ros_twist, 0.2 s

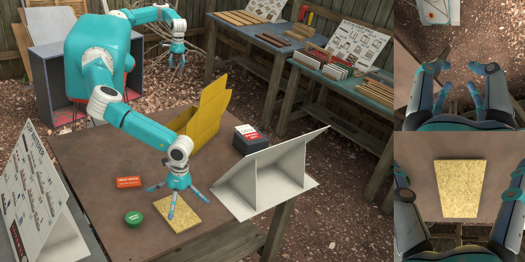R 363 -725 825, 1 -3 -100, 97 -24 2, 126, tips 0 -104 100, 102 0 102, 0 102 102, -102 0 102. L 374 219 912, 0 -1 -100, -71 70 -1, 47, tips 0 30 124, 30 0 123, 0 -30 123, -31 0 123. Base. Camera 286 -1617 1706, 11 83 -55, 99 -7 9

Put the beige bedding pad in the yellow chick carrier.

right_twist: {linear: {x: 0.002, y: 0.004, z: -0.037}, angular: {x: 0.05, y: 0.00, z: 0.00}}
right_gripper: {position: 0.126}
right_thumb: {thumb_x: 0.000, thumb_y: 0.008, thumb_z: 0.011}
right_index: {index_x: -0.014, index_y: 0.000, index_z: 0.025}
right_middle: {middle_x: 0.000, middle_y: -0.014, middle_z: 0.024}
right_ring: {ring_x: 0.018, ring_y: 0.000, ring_z: 0.023}
left_twist: {linear: {x: 0.000, y: 0.000, z: 0.000}, angular: {x: 0.00, y: 0.00, z: 0.00}}
left_gripper: {position: 0.047}
left_thumb: {thumb_x: 0.000, thumb_y: 0.000, thumb_z: 0.000}
left_index: {index_x: 0.000, index_y: 0.000, index_z: 0.000}
left_middle: {middle_x: 0.000, middle_y: 0.000, middle_z: 0.000}
left_ring: {ring_x: 0.000, ring_y: 0.000, ring_z: 0.000}
cmd_vel: {linear: {x: 0.000, y: 0.000}, angular: {z: 0.00}}
